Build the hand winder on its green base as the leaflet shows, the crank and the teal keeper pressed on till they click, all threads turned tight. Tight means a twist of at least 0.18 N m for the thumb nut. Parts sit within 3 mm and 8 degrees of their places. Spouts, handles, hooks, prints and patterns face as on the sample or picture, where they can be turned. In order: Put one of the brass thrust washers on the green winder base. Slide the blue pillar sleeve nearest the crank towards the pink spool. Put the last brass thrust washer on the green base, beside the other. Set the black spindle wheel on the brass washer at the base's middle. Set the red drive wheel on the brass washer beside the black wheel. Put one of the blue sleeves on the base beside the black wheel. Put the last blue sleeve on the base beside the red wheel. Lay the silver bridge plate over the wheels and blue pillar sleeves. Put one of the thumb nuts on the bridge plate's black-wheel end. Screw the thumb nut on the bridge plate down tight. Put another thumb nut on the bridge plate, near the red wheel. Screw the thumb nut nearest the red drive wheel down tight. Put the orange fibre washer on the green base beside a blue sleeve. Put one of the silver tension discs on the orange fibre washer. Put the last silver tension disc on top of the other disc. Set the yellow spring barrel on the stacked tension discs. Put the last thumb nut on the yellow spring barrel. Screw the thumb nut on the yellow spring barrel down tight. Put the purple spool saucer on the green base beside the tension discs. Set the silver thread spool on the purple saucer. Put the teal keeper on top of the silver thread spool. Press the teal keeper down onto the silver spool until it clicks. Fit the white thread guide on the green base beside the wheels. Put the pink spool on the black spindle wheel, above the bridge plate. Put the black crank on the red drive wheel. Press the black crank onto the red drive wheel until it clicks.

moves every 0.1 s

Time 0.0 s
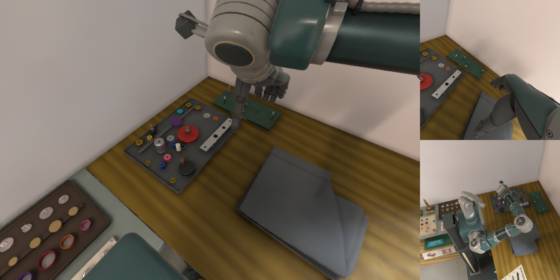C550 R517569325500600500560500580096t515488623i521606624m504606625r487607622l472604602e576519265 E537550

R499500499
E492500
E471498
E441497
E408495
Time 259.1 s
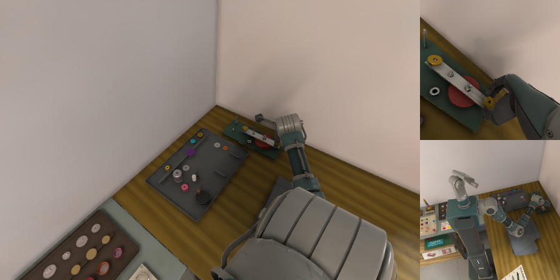C548 R570659381500600499543500590032t515524624i524570625m505571625r490541559l478541553e563627279 E454548

R501498499501443500500t500498500i500501500r500499506l501499505
R501498499501445500500
R501498499501447500500i500501500r500500504l501499505
R501498500501449500500t500501500r500500503
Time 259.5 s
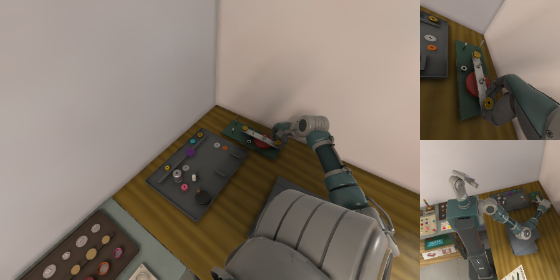C548 R570659381501600500466501594033t515522624i524571625m506571625r490540564l479539558e580614277 E454548

R501498500500449500500t500506499i500498500m500498499r500500501l500500501
R500499500500448500500t500504500i500497500m500496500r500500501l500500501
R500499500500445500500i500497501
R501499499501453500500t500497501i500497501m500497501
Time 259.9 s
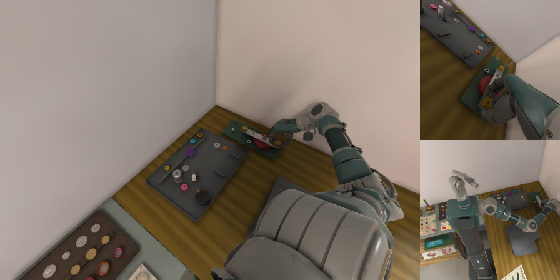C548 R571659381501600500411501545027t516525624i524568625m506567625r490540566l478539560e583604290 E454548

R501498499501473501500i500496500m500496500
R501499498500490500500i500494499m500496500
Ri500494500m500495500
Rm500496500
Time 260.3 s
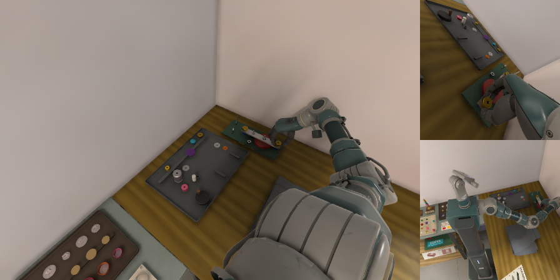C548 R571659380500600500405500531025t515523624i524563626m506564625r490540566l478539560e582600297 E454548

Rt500504500i499500500m500499500
R500500498t500509498i499498498m500498498r500500498l501500498
Rt501513497i499496498m500496498r500500497l501500497
Rt501512497i499495498m500495498
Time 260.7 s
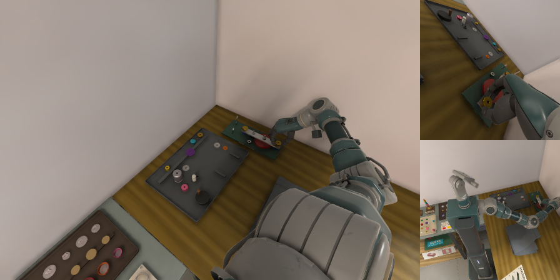C548 R571659380500600500405500531021t515527624i524563625m506564625r490540564l479539558e582600297 E454548

R499500498500511500500i499494499m500493498r500500497l501500497
R499500498500532500500r500500497
R499499498500548501500l501500498
R500499498500553501500m499494498r500500497l500500498e496528460
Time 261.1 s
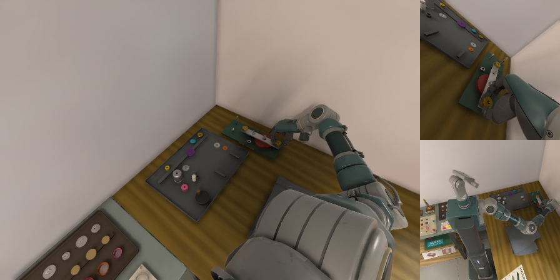C548 R571659380500600500430500572020t514528624i523563625m507564625r490540561l479539555e584605287 E454548

R500499499500553501500e485532467
R499500499500553501500i499494498m499492497r500501497l500500498
R499500499500554500500e476529485
R499500499500555500500t503510498r500501498l500501498
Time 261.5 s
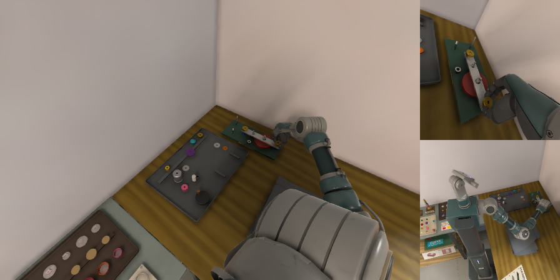C548 R571659381500600500499500600020t514528624i523563625m506564625r490541558l479539553e577618276 E454548

R499500499500557500500
R499500499500558500500
R499500499500559500500m500493497r500501499l500501499
R499500499500559500500
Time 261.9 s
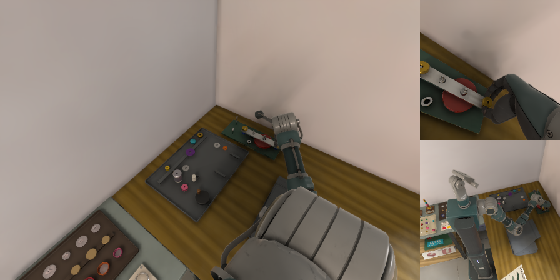C548 R571659381499600501573500569020t515528624i524563625m506563625r490541557l478541551e559629281 E454548

R499500499499558500500
R499500499499558500500m500494498r499502499l500501500
R498500499499555500500t501508498i499495498m500495498r499501500
R497499499499536500500t500503500i500499500m500498500r499500500
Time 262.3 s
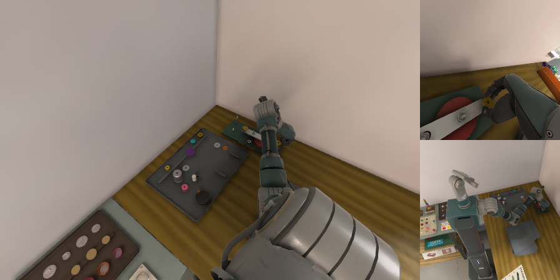C548 R571659381500600500600500498020t515528624i524563625m506564625r490543556l478542551e541628298 E454548

R497499500499516500500t500499500i500501500m500501500r501499500l500499500
R498499499500503500500t501498500i500501500r501499500
R498499499500495500500t501497500i500502500m500501499
R498499499500476500500t501497500i500502500m500501499e518507481
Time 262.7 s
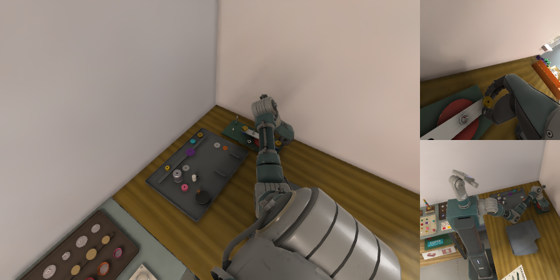C548 R570658381500600500600500498025t515526624i524566625m506567625r491542556l478541551e538627301 E454548

R499498499500456500500t500495500i500506500m500505500r500500502l501500501
R499498498500445499500t500497500i500506500m500504500r500499504l501498503
R500498498501443499500m500504500l501499505e543501460
R500499498501443500500i500501500m500502500r499499506
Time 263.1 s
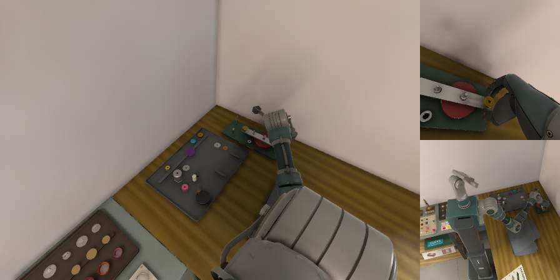C548 R570659381501600499580500561034t515523624i524572626m506571625r491541559l479539554e553630285 E454548

R501499499501443500500m501500500l500500502
R500499499501443500500m500499500r500500504l500500502
R500499499501444500500r500500502
R501498499501446500500r500500502l500500502
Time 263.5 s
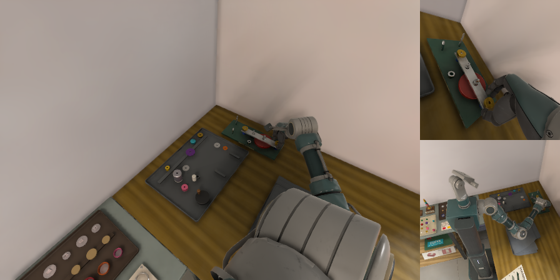C548 R570659381501600500500500600034t515523624i524571625m506571625r490540564l478539557e572622276 E454548

R501498500500448500500t500501500i500498500m500498500r500500502l501500503
R501498500500448500500t500502500m500499500r500500501l501500502
R501499500501448500500t500500501e510476531
R501499500501447500500t500500501
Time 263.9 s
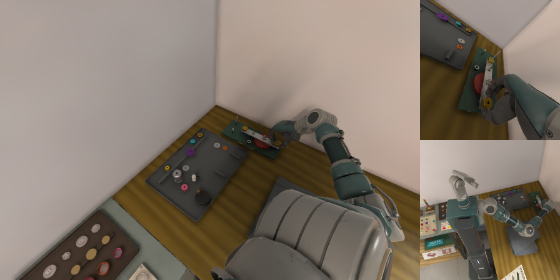C548 R571659381501600500432501573031t515523625i524570625m506570625r490540566l479539559e583609282 E454548

R500499500500446500500t500505499i500497499m500497499r500500499l500500499
R500498499500457500500t500504500i500497500m500497500r499500500l500499500
R501498498500477500500t500506499i500495500m500495500r500500501
Rt499500500r500500501l500500501
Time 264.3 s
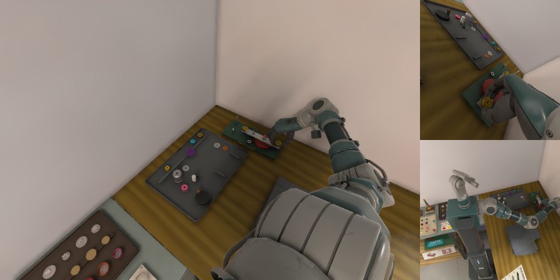C548 R571659380500600500405500532026t515526625i524566625m506567625r490540566l479539559e581601296 E454548

R500499498500499500500t500499500i500495500m500495500
Ri500495500m500495500
Ri500495500m501500500
Rt500505499i499499499m500499499r500500499
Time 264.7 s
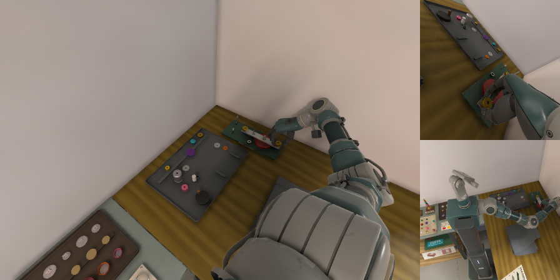C548 R571659380500600500405500531023t515525625i524562626m506564625r490540566l479539560e581601297 E454548

R500501498500514500500t500510498i499497499m500497499r500500497l500500498
R500501498500536500500t501513497i499496498m499495498l501500497
R500500498500551500500t501509498m500497499r500500497
R500499499500554501500t502509498i499495498m500496498r500500497l501501497
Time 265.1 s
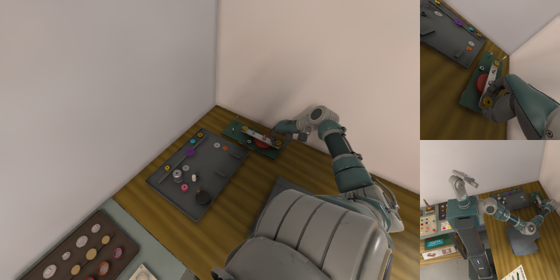C548 R571659380501600499427501568020t515528624i524563625m506564625r490540564l479539557e583607286 E454548

R499499499500553501500t502510498i499494498m500494498r500500497e496520468
R499500499501551501500i499493498m500493497r500500497l500500498
R499499499501551500500r500500497l500500498e479526486
R499500499500554500500l500500498
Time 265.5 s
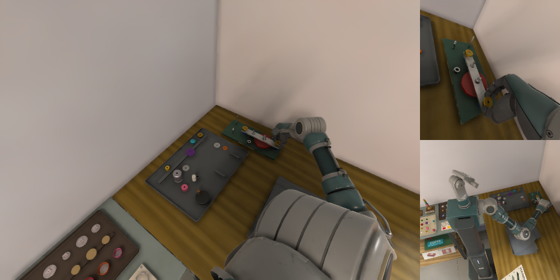C548 R571659381500600500492500600020t515529624i525563625m506564625r490540560l479540555e579616275 E454548

R499500500500557500500i498493498r500501497l500501498
R499500500500558500500
R499500499500558500500t501510497l500501498
R499500499500558500500
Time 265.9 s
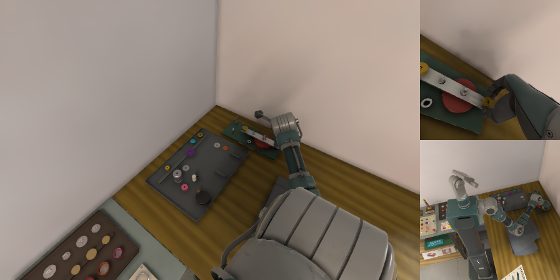C548 R571659381500600501574500567020t515528624i524563625m507564625r490541557l478541552e561627281 E454548

R499500499499558500500r500501499
R499500499499558501500
R498499499499553500500t501508499i499495499m500496499e464488546
R497499499499534500500t500502500i500499500m500499500
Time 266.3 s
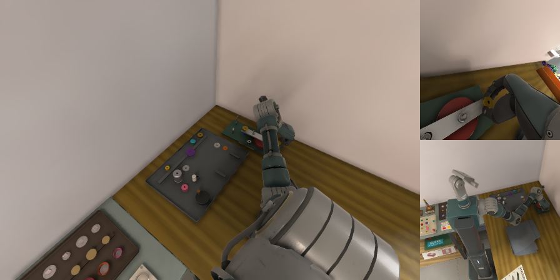C548 R571659381500600501600500504020t515528624i524563625m507564625r490542557l478541551e544627298 E454548

R497499499499515500500t500499500i500501500m500501500r500499501
R498498498500503500500t501498500i500501500
R498498498500493500500t501497500i500502500m500501500
R499499499499473500500t501496500i500502499m500501499
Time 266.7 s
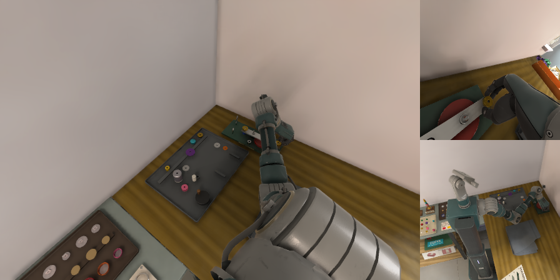C548 R570658381500600500600500499026t515526624i524566626m507568626r491541557l478541551e542626300 E454548

R499498499499454500500t500495500i499505499m500503499r500500502l500499501
R500498498500445500500i499505500m500503499l500499503e541505458
R499499498501443500500m500503500r499501505
R500500498501443499500r499500504l501499506
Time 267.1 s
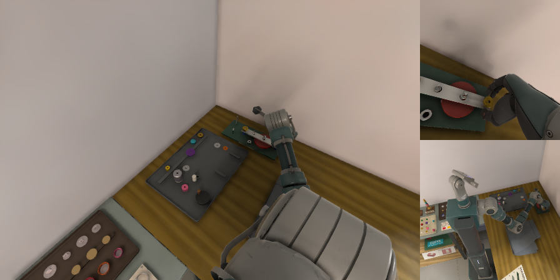C548 R570659381500600499572500570034t515522624i523571625m507571625r490541561l478540554e557628285 E454548

R500499499501443499500e549483471
R500498499501443500500m499500500r500500502
R500498499501444501500m500499500r500500502l500500502
R501499499501446501500r500500502
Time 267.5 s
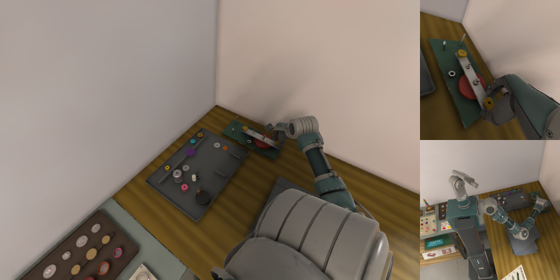C548 R570659381500600500498500600034t515522624i523571626m506572625r490541564l479539559e576619275 E454548

R501499499501448500500t500502500i500498500m500498500r500500502e528468512
R501498500500449500500t500503500m500499500
R500498500500449500500t500500501i500499500
R500499500500447500500t500501500i500499500m500499500
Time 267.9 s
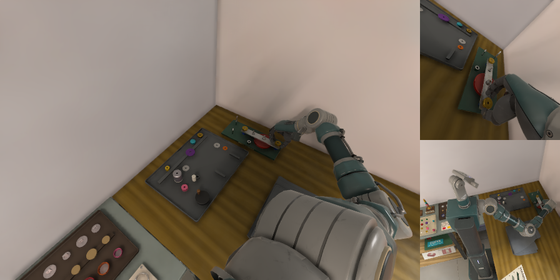C548 R571659380501600499431501573032t515523625i523570625m506570625r490541566l478539559e585607283 E454548

R500499499501445500500t500504499i500497499m500498499
R501499499501459500500t500504500i500496500m500497501
R501499499500479500500t500504500i500495500m500496500
R500500498500493500500t500499500
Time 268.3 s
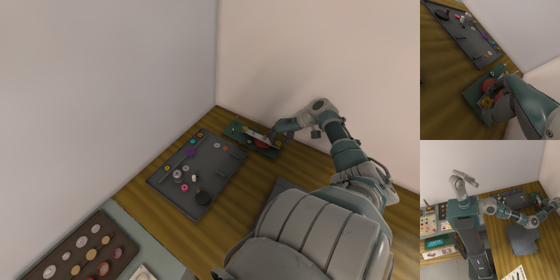C548 R571659380500600500405500532025t515526625i523565625m506567625r490541566l478539559e582600296 E454548

Ri500495500m500495500
Ri500495500m500495500
Ri500495500
Rt500501500i500499500m500499500
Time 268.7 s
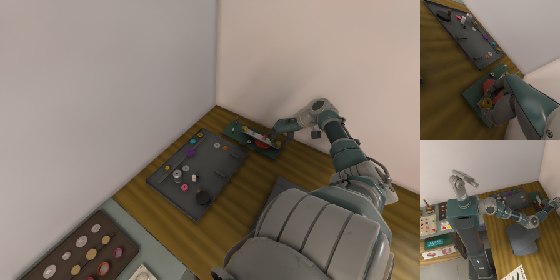C548 R571659380500600500405500531023t515524624i524562626m506563625r490541566l478539559e582600297 E454548

R501499498500501500500t500506499i500497499m500498499r500500499
R500500498500517500500t501511498i499495498m500496498r500500497l501500497
R500500498499539500500t501513497i499493497m500494497
R500499498500551501500r500500497e505524457
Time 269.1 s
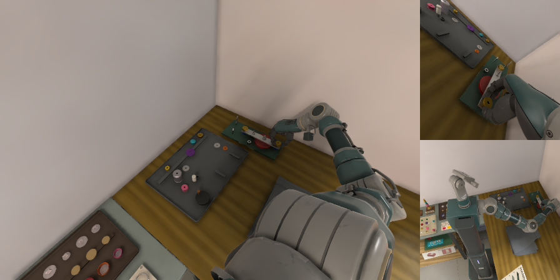C548 R571659380500600499422501562020t514528624i524562625m507563625r490541563l479539557e584603290 E454548

R500499498500553501500i499493498m499494498r500500497l501500498e493531461
R499499499500553500500m499493498l501500498
R499499499500553500500i498492498r500500497l500500498e482528478
R499499499501553500500
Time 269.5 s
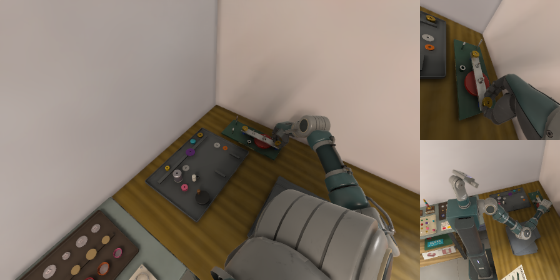C548 R571659381500600499477501597019t514528624i524562626m506563625r490540560l479539555e580614276 E454548

R499500499500556500500t503510498r500501497l500500498
R499500499500557500500
R499500499500558500500
R499500499500558500500t501511497i499491497r500501498l500501498
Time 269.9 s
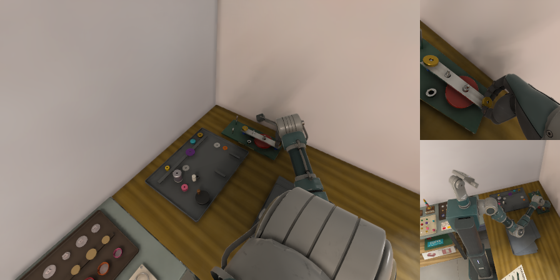C548 R571659381500600500562500578019t516528624i524562626m506562625r490541558l479539553e565626279 E454548

R499500499500559501500
R498500499499559501500
R498499499499558500500
R497499499499550500500t501507499i499496499m500496499r500501500l500501500
